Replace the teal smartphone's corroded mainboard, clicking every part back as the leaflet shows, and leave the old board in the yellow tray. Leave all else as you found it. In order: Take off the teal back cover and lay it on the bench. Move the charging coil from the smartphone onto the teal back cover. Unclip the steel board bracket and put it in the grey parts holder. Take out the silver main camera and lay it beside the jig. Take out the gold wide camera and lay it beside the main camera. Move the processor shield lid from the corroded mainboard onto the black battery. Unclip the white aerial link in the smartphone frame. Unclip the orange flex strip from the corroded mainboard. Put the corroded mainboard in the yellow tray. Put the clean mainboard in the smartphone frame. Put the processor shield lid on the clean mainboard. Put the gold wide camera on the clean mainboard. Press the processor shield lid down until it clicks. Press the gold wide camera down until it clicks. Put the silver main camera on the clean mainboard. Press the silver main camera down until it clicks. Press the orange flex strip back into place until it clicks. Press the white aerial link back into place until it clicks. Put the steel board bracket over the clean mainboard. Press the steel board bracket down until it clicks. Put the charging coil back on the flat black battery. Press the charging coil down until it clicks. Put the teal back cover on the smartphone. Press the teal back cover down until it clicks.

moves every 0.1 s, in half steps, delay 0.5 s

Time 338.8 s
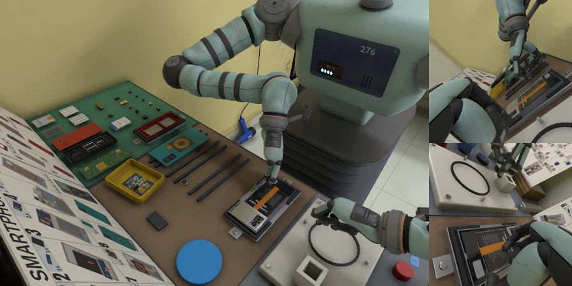C540 R536622367499600498474498404022t514515590i514564591m506537562e478587426 L551613328466590529575544451000t518463567i515460605m505463562e653566302

hold
hold
R499496504
R501498504
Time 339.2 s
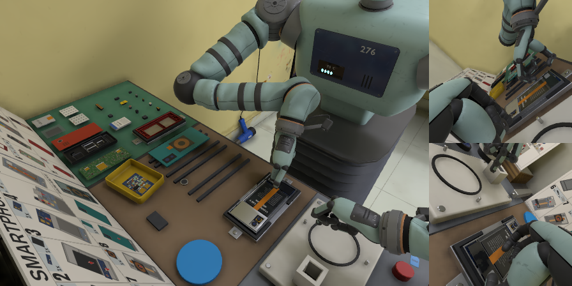C540 R541624365499600499450498414022t514515590i514564591m506537562e486591416 L551613328466590529575544451000t518463567i515460605m505463562e653566302

R504508501500508500500
R508518500500514500500
R506516498498512501500
R502510501500506500500
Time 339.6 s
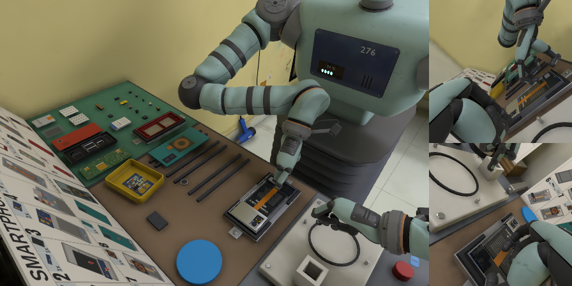C540 R542624364499600499445498416022t514515590i514564591m506537562e487591414 L551613328466590529575544451000t518463567i515460605m505463562e653566302

R501506504
R501504504
R501500502
hold
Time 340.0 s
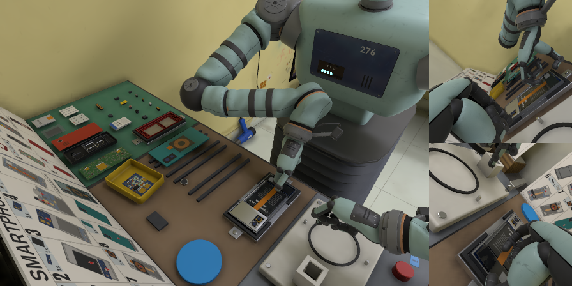C540 R543626364499600499441499420022t514515590i514564591m506537562e489592413 L551613328466590529575544451000t518463567i515460605m505463562e653566302

hold
R501498504
R504498505
R504496505i499500500
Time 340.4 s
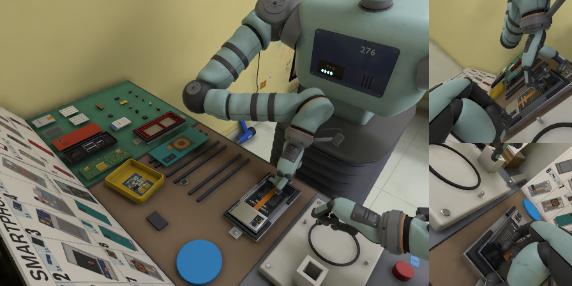C540 R543629364499600499439499421022t514515590i514564591m506537562e490594413 L551613328466590529575544451000t518463567i515460605m505463562e653566302

R504496505
R504498505
R504498505
hold
R501496504
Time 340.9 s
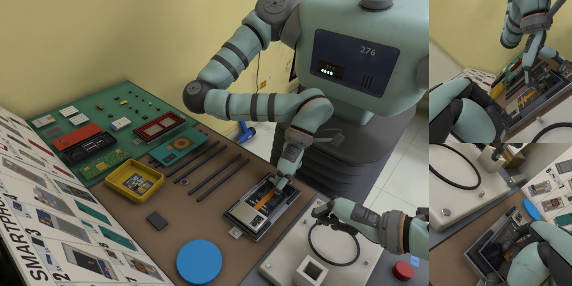C540 R543629364499600499439499421022t514515590i514564591m506537562e490594413 L551613328466590529575544451000t518463567i515460605m505463562e653566302

hold
hold
R501496504498502501500
R503496503
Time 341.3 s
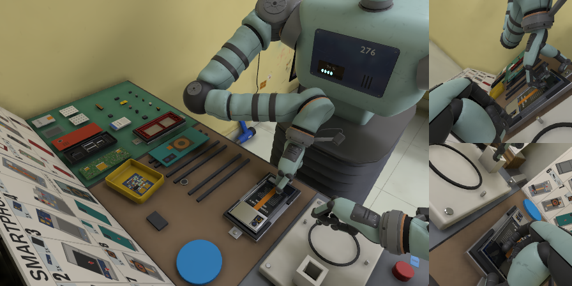C540 R544629364499600499439499421022t514515590i513564591m506537562e491594413 L551613328466590529575544451000t518463567i515460605m505463562e653566302

R506498505
hold
Ri500499500
hold
hold
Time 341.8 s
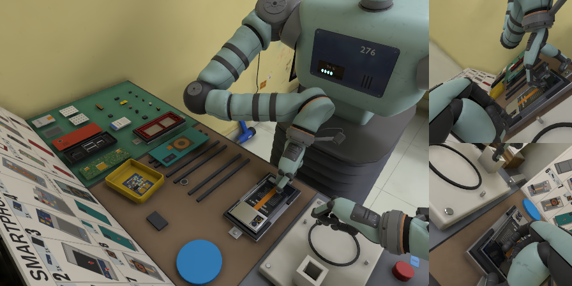C540 R544629365499600498438498422022t514515590i513564591m506537562e491594413 L551613328466590529575544451000t518463567i515460605m505463562e653566302

R503496503
hold
R502494506
Ri500498500
R501494504
hold
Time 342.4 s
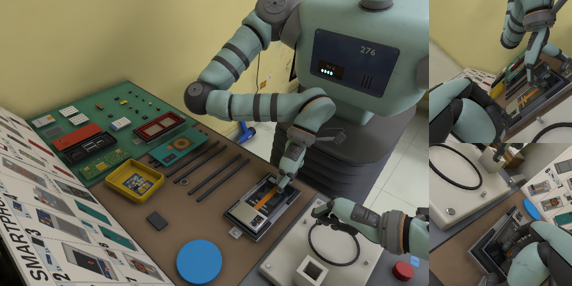C540 R545629365499600498438498422023t514515590i513565591m506537562e491594413 L551613328466590529575544451000t518463567i515460605m505463562e653566302

hold
Ri501497499
hold
Ri501496499
